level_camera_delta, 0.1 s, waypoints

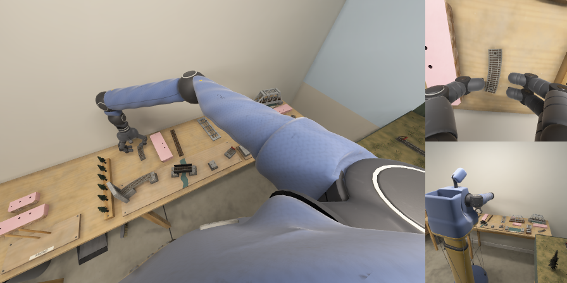R -500 765 537, -4 100 -1, -86 -4 -51, 40, tips 0 -32 159, 15 31 161, -15 30 160. Base. Head -21 52. Camera 835, 0 79 61, 100 0 0

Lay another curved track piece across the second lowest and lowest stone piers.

R497517506501508496500t500500500i500500500m500501501 B500500500 E504500
